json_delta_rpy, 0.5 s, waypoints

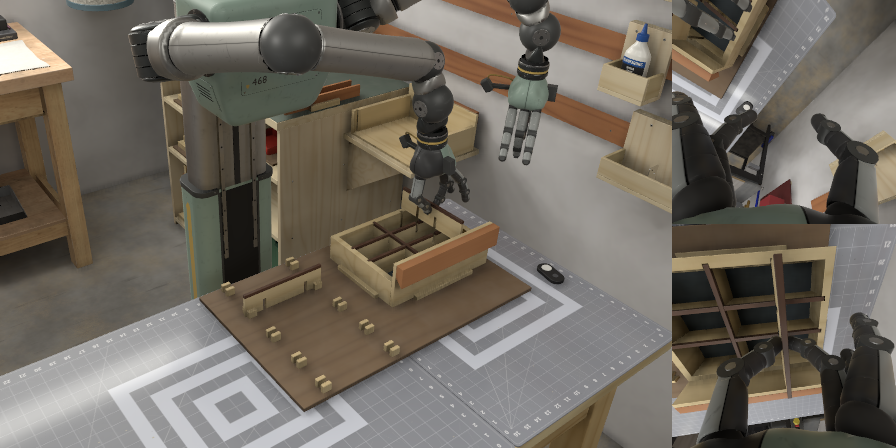R 471 142 121, 2 10 -99, 1 99 10, 0, tips 0 -9 144, 23 80 145, 0 8 145, -23 77 145. L 515 341 230, 0 1 -100, -55 84 0, 63, tips 0 42 145, 23 -100 131, 0 -39 147, -23 -103 129. Base. Camera 1341 -826 890, -65 54 -54, 62 79 4

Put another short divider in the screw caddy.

{"right": {"position": {"x": -2.0, "y": -1.2, "z": -11.0}, "thumb": {"thumb_x": 0.0, "thumb_y": 18.9, "thumb_z": -11.1}, "index": {"index_x": 0.0, "index_y": -0.4, "index_z": 0.2}, "middle": {"middle_x": 0.0, "middle_y": -30.2, "middle_z": -19.4}, "ring": {"ring_x": 0.0, "ring_y": 0.1, "ring_z": -0.1}}, "left": {"position": {"x": -0.1, "y": -0.2, "z": 0.1}, "rotation": {"roll": 0.1, "pitch": 0.0, "yaw": 0.0}, "grip": 0.51, "thumb": {"thumb_x": 0.0, "thumb_y": 0.8, "thumb_z": 0.0}, "index": {"index_x": 0.0, "index_y": -2.7, "index_z": -2.6}, "middle": {"middle_x": 0.0, "middle_y": 0.1, "middle_z": 0.0}, "ring": {"ring_x": 0.0, "ring_y": 0.0, "ring_z": 0.4}}, "base": {"forward": 0.0, "left": -0.2, "turn_left": 0.0}}
